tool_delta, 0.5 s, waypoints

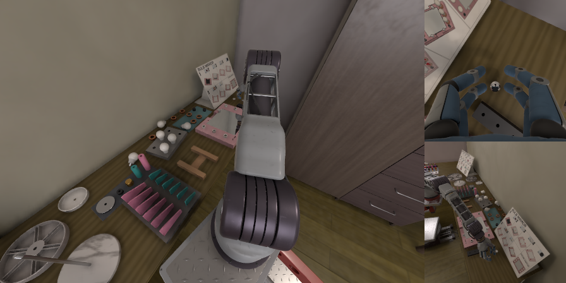R 234 518 982, 2 86 52, 100 0 -4, 31, tips 18 -24 147, 18 24 146, -18 24 147, -18 -24 147. Base. Camera 571, 0 72 70, 100 0 0

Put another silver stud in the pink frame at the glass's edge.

R489500519500500500500t500501500i500500500m500500500r500500500 B500500500
